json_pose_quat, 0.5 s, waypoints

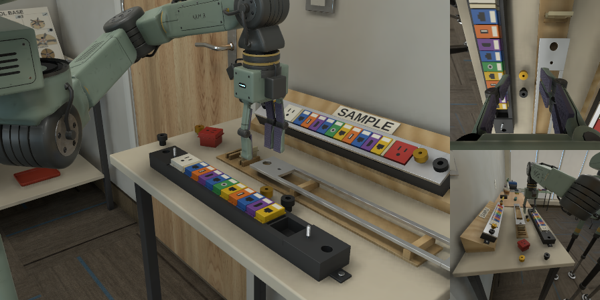R 575 -144 101, 0 -1 -100, 100 0 0, 54. Base. Camera 51 -738 438, 55 73 -40, 80 -61 -2
{"arm": {"position": [0.575, -0.144, 0.101], "rotation": [0.002, 0.707, 0.707, -0.005], "gripper": 0.054}, "base": [0.000, 0.000, 0.000]}

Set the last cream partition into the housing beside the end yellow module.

{"arm": {"position": [0.639, -0.041, 0.087], "rotation": [0.000, 0.707, 0.708, -0.002]}}
